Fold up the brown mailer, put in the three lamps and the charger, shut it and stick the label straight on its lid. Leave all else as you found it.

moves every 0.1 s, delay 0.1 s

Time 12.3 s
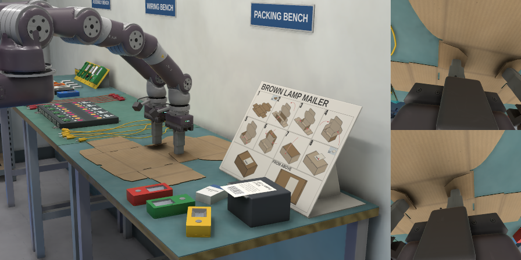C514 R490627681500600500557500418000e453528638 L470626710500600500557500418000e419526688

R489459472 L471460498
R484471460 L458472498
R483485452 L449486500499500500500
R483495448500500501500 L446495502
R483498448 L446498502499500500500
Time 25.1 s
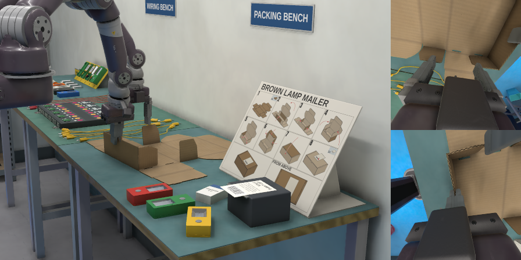C514 R439621678488598517581499559002e432502640 L456614715499600499419499442094e413508692

L529514521
L515525511
L504526504
L499522501
L499513500
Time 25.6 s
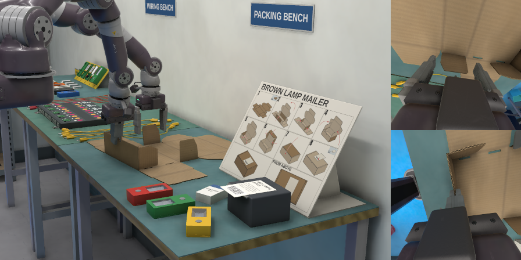C514 R439621678488598518581499558002e432502640 L464624722499600499419499442094e415527694

hold
L499500499
hold
L498499498
L494499495
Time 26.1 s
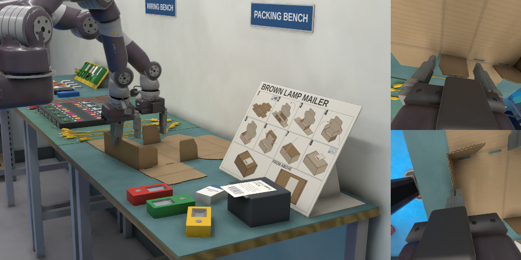C514 R439621678488598518581499558002e432502640 L464626722500600500419500441094e415527694

L489498492
L486498490
L485499490500501500500
L487499491
L490497494
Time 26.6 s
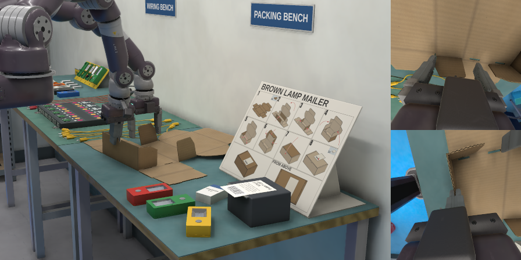C514 R438621678486598516580501560002e432502640 L459624718502600501418502442094e414519693

L491495494
L490493493
L488491491
L486490490
L484491488
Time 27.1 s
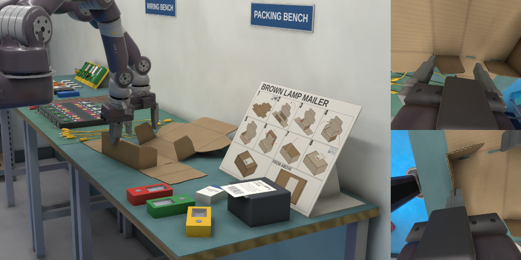C514 R438621678485598516579502561002e432502640 L456619716503600502418503442094e413512692

L482491487
L481493486
L480495486
L480497486
L481499486
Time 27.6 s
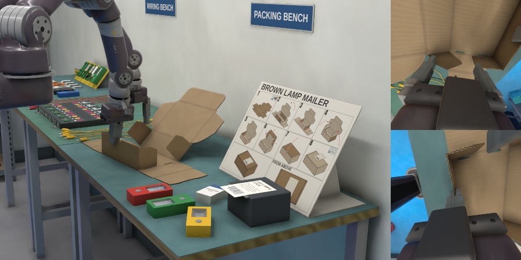C514 R438621678486598516579501561002e432503640 L448614711502600502418503442094e410502690

L482502486
L484505487
L485505489
L486505490
L488505491
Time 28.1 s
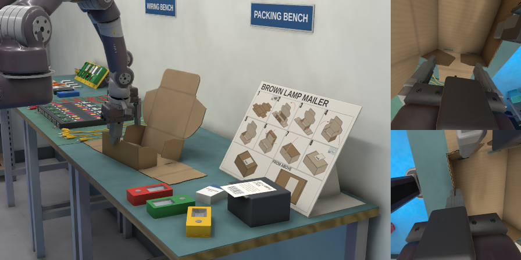C514 R438621678486598517580501560002e432503640 L442614705502600501418502442094e408498688

L489505492499500502492
L495505496
R500501500500502499520 L502506500499500502478
R500500501 L506506503
R501495502 L506505504
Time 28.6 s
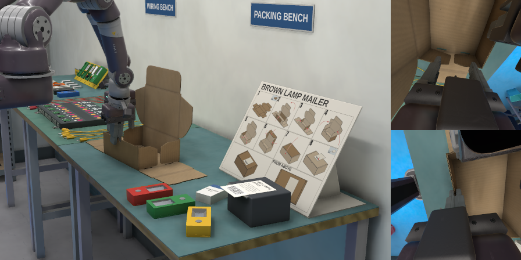C514 R438621678487598518581500558022e432503641 L441616704500600501418501442070e409500687

R503477499 L504505502
R505463495499504500500
R504471495497523504500
R504488496494540507492
R513498486494538505500
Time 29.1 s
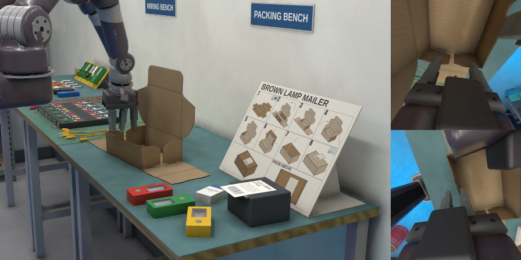C514 R440610677488598517595506531015e432492638 L442616705500600501418500442070e409501688

R525499475496526502494
R531498469497519500500
R532499467496518500492
R532499467496518500500
R532499468496518499500
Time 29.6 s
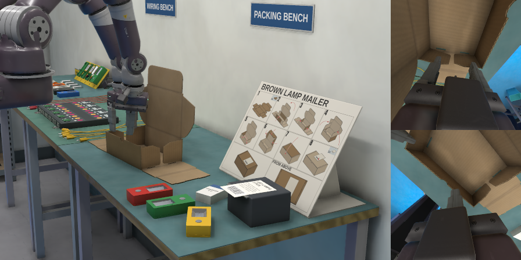C514 R456610662492599515599509490000e443490631 L442616705500600501418500442070e409500688

R532498469496518499500
R532499468496518500500
R533500469496518499500
R533501469495518499500
R533502470495518499500
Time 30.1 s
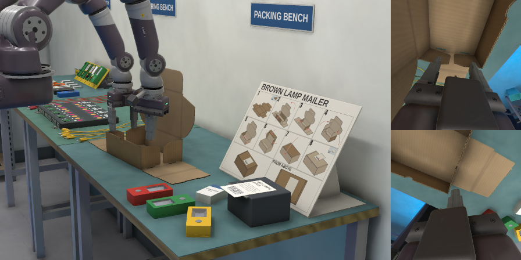C514 R473609646497599510590507457000e453489622 L442616705500600501418500442070e409500688

R534502470496518500500
R535502471496518499500
R535504471496518499500
R534507472496518499500
R532512474496517499500
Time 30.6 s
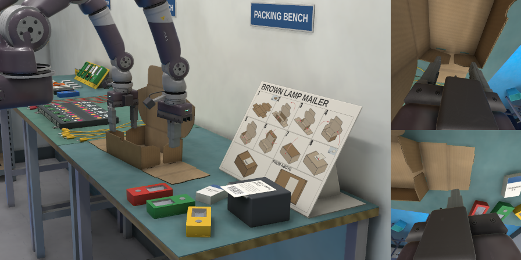C514 R492612630499600504570504429000e464493612 L442616705500600501418500442070e409500688

R527525479496514499500
R520537484497510499500
R510544491499506499500
R503543497
R500532500 L499505500
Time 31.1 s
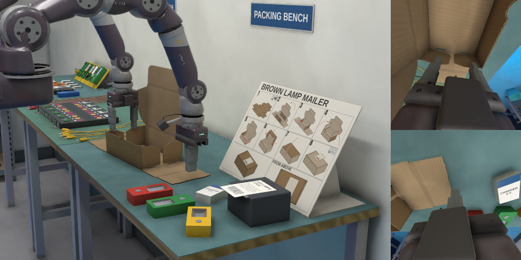C514 R501630623499600501557501418000e471511610 L442616705500600501418500442070e409500688

R499519501
R499509501
hold
hold
R500502504499499501500
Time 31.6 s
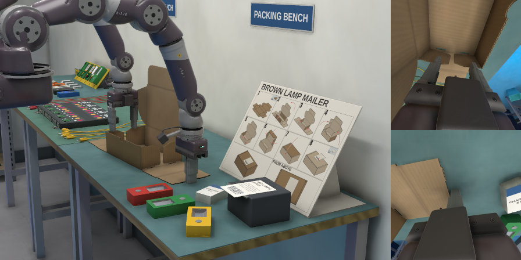C514 R501635623500600501558500418000e472516610 L442616705500600501418500442070e409501688

R501501507
R500501508500499500500
R499501507
R498501505
hold
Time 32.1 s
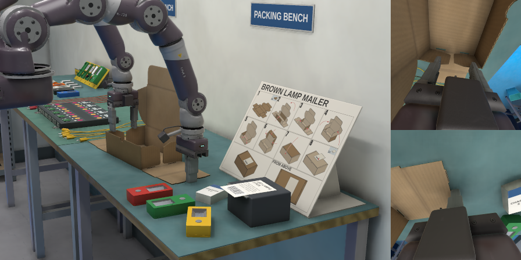C514 R501635625500600500558500419000e471516611 L442616705500600501418500442070e409501688

hold
R498501503
hold
R497501504
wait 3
R498500503 L504506502499499499488
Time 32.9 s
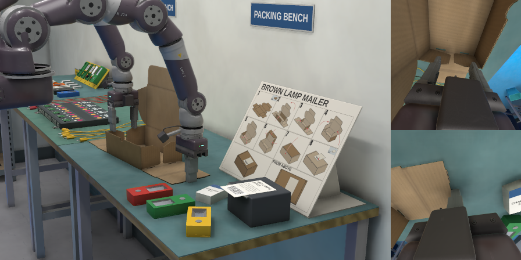C514 R501635626500600499558499419000e471516612 L442616705500600501418500442070e409501688

R497498503 L508507503499499499477
R497494503 L506508502
R498490502501499501500 L501508501
R497486503505499504500 L499508500
R495484505510500507500
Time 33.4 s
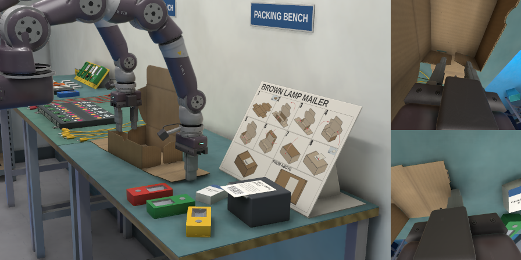C514 R500632626499600501559501419000e471513611 L445617706500600500419500442047e410502688

R494482508513500509500
R493482510515500511500
R491482513516500512500
R489484516515500511500
R488488517512500508500
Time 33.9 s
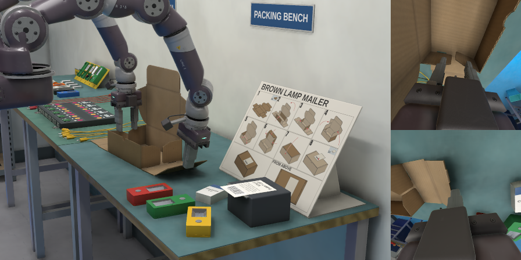C514 R497623630482595525556531423000e473509603 L445617706500600500419500442047e410502688

R488493516508500506500
R487505516
R488513516
R491502516
R491486516
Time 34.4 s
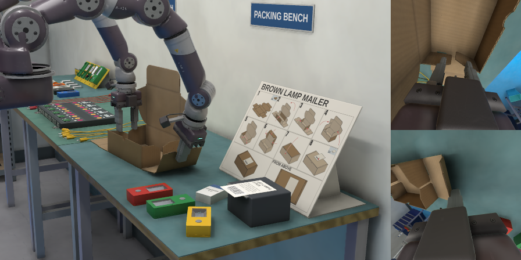C514 R492623638475591534553542426000e472511606 L445617706500600500419500442047e410502688

R492481516
R493484516501500500533
R493489518
R490493522500500500540 L498508499500500500500
R483497529500500500533
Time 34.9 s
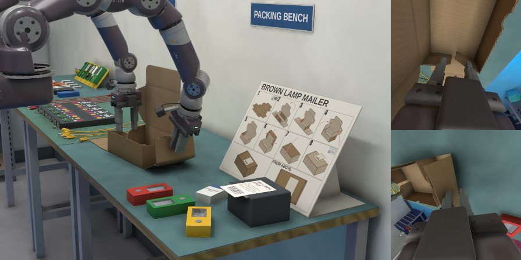C514 R488616647475590535553543427042e469505611 L445617706500600500419500441047e410502688

R476501535500500500526
R474504535
R477506531499500499493
R486508523495500494500
R494508514492500489492
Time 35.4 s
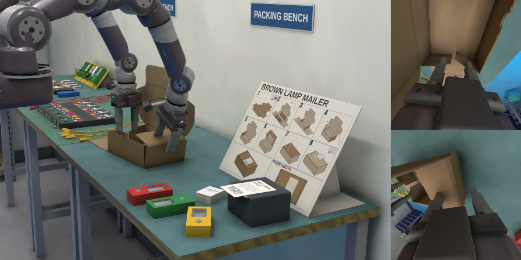C514 R477617663477591533554541426061e461505624 L445617706500600500419500441047e410503688

R500505507492501488500
R503504503494501490497
R504504502495500491500
R504506501495501490496 L498508500
R506510501495502487500
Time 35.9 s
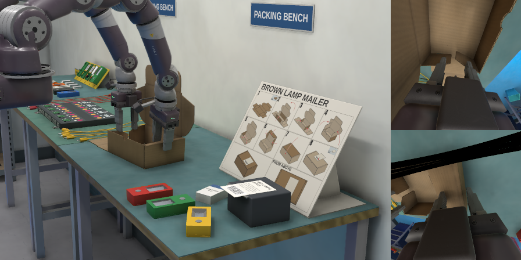C514 R477620666495597522559521422047e455503630 L445617706500600500419500441047e410503688

R508513503496502485500
R505511503498501490500
hold
hold
R500500499500500499500
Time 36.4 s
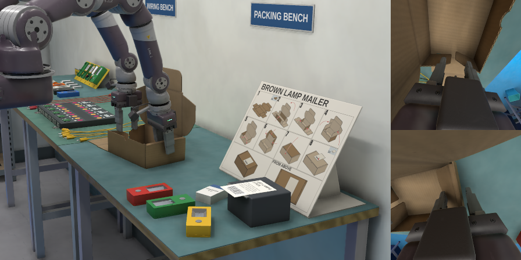C514 R480624668510598518559509420047e453505634 L445617706500600500419500441047e410503688

hold
hold
R500500499500500500497
R503503499499501495500
R506508501498502489500
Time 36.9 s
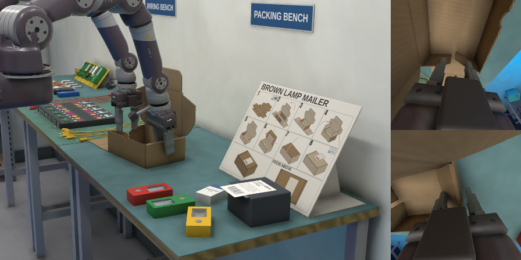C514 R480624667512598518559508420044e452505635 L445617706500600500419500441047e410503688

R508511505499502486500
R512512505500503482500
R515511503500504479505
R516510499500505479500
R515507498501505482500
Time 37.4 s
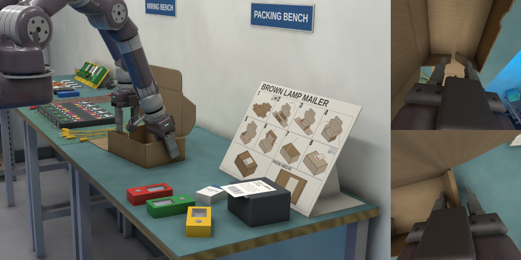C514 R485629669538591516555492417049e437523627 L445617706500600500419500441047e410503688

R510503496501503490500
R505500495500501496479
R504500493
R504501493500500500460e499504492 Le502506501
R503501496503498502500
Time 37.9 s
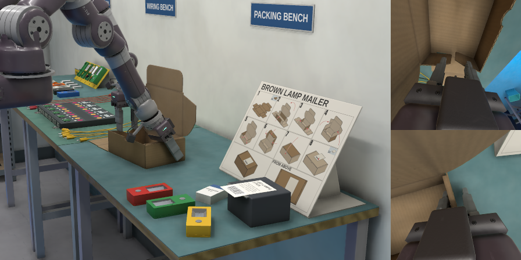C514 R488630668549586516552487416023e434528622 L446616706500600500419500441047e410503688

R501501498505497504500
R501502500505498504500
R501502501505499503500
R502501500502500501500
hold
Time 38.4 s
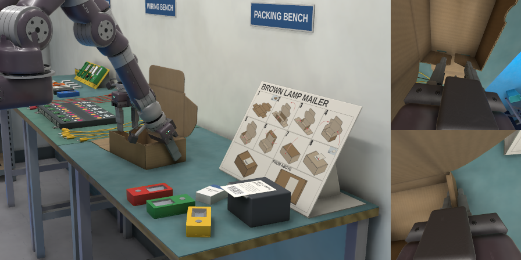C514 R487630669540587530559501420013e436526618 L446617706501600500419501441047e410502688

R502501499500501499495
hold
hold
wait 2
R502504499500502500508
R502508499
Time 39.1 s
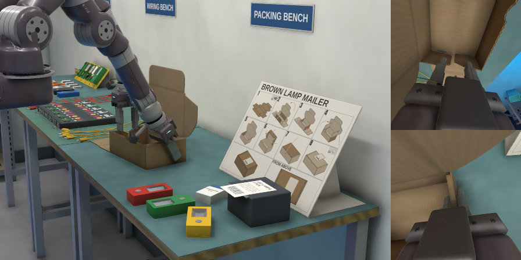C514 R488630669540587530560500420013e436526618 L446617706501600500419501441047e411502688

R501511498
R501514499500501500508
R501516499
R501516498500501499508
hold
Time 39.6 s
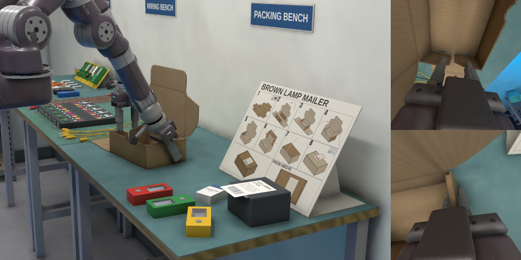C514 R488631669540587530559501419014e437527619 L446616706501600501419501441046e411503688

hold
R502515498500501499500
hold
R502514499
hold
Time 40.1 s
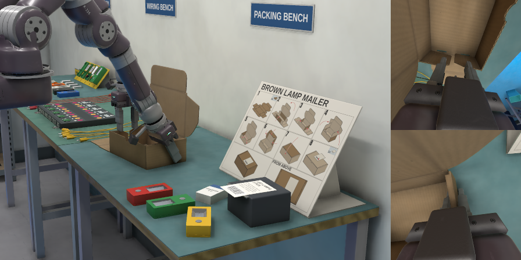C514 R488631669539587529559500419014e437527620 L446616706501600500419501441046e411503688

R502513499 L496508499
R502508499 L496507499
R501503497 L496506497
R497501489 L493505490500501501500
R494501481501502498500 L490505482500502500500
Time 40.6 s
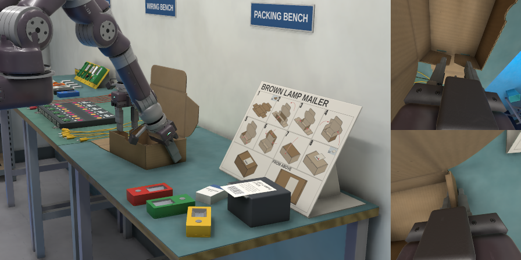C514 R487631667539587529559500419014e436526618 L445617705500600500419500442046e410502687

R492501478501503498500e489503483 L489505480500502500500
R493502479 L489505481500502500500
R495503485 L492504486
R497505492501502499500e501500500 L498501492e500501497
R499507497 L503495498e498499497
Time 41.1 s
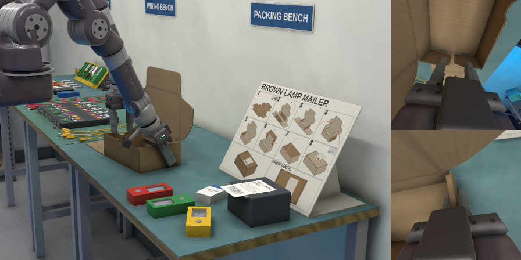C514 R484631659540587529557501418014e434524613 L442616698500600500417500444047e411499684

R500509499 L505487501e497493498
L505483502500492500500
R500510499 L504490501500471500500
L502498500500453500500
L501501500500446501500
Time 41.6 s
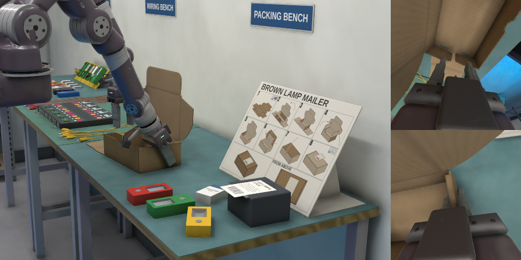C514 R484631659540587529557501418014e434523614 L444611698501600500444500417047e410496683

L497499505500450501495
L488497518500464500500
L480496529500477500486
L476497534500483500500
L477497534500484500486
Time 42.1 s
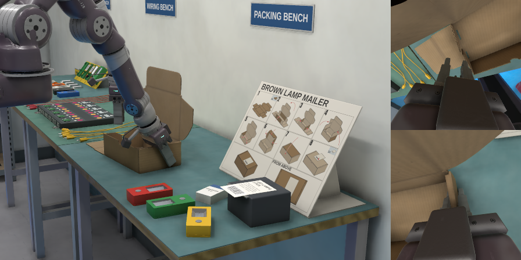C514 R483631659540587528557501418014e435523614 L436610709501600500503500400028e405494690

L477499533501483501500
L477501533501483501486
L477503533500484501500
L477507533500484500500
L479514531501483500500
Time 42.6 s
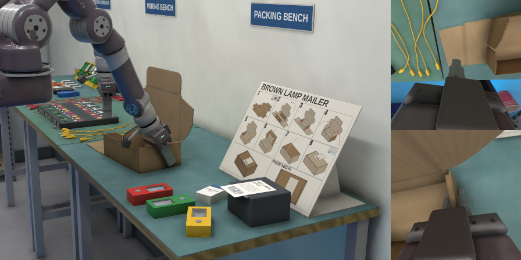C514 R483631659540587528557501418014e435523614 L423611727501600499534499406000e397496702

L482522525501483501500
L488531517501483501500
L493537509501486500500
L497539503501492500500
L499534500501497500500
